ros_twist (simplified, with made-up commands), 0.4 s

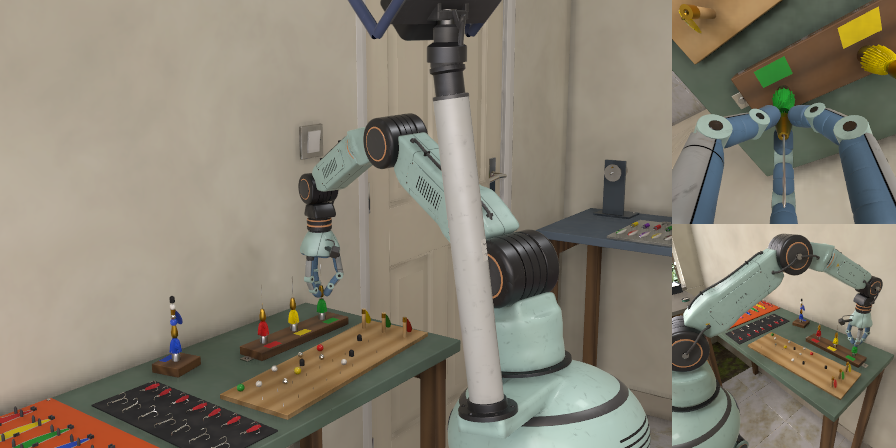R 580 -201 91, 0 1 -100, 84 54 0, 10, tips 0 -12 146, 11 7 146, -12 6 146. Base. Camera -676 1250 679, 62 -75 -22, -77 -63 -2

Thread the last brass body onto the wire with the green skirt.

twist: {linear: {x: 0.000, y: 0.000, z: -0.010}, angular: {x: 0.00, y: 0.00, z: 0.00}}
gripper: {position: 0.016}
thumb: {thumb_x: 0.000, thumb_y: -0.025, thumb_z: 0.008}
index: {index_x: 0.026, index_y: 0.013, index_z: 0.009}
middle: {middle_x: -0.028, middle_y: 0.017, middle_z: 0.010}
cmd_vel: {linear: {x: 0.000, y: 0.000}, angular: {z: 0.000}}
